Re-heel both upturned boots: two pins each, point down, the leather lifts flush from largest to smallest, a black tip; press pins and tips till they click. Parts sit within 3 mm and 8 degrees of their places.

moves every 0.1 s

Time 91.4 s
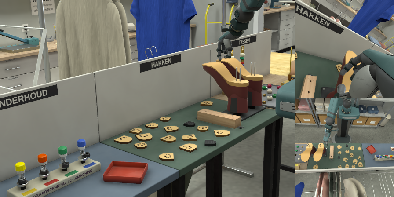C516 R578587690493600499468498595017t517525606i521571626m506543574e623482600

R443496461498485499500
R445497458498486499500
R447498455498486498500
R450498452498485498500
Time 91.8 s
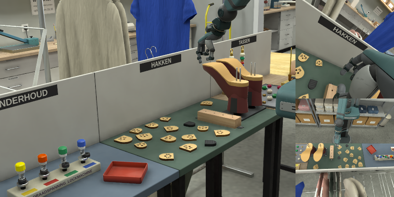C516 R555585673496600495448502586017t517525606i521571626m506543574e617481595

R451498449498485498500
R454498446498485498500
R457498445498485498500
R460498442499485498500
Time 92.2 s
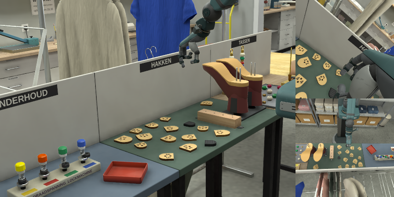C516 R536584652501600493430506572017t517525606i521571626m506543574e612480589

R463498440499485498500
R467498438499485498500
R470498437499485498500
R474499435499485498500
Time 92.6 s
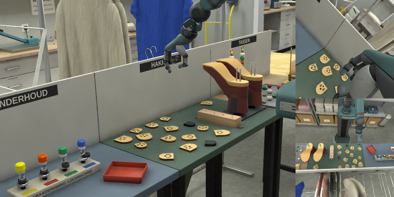C516 R523584627506600493416509554017t517525606i521571626m506543574e609479581

R477499433499484497500
R480498432499484497500
R484498431499484498500
R488499431499484498500
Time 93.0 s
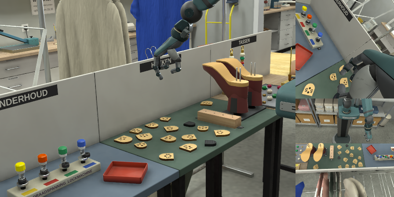C516 R515583599512599494406513532017t517525606i521571626m506543574e607478574

R492499430499484497500
R496499429500484497500
R499499431500484498500
R502499436500486498500
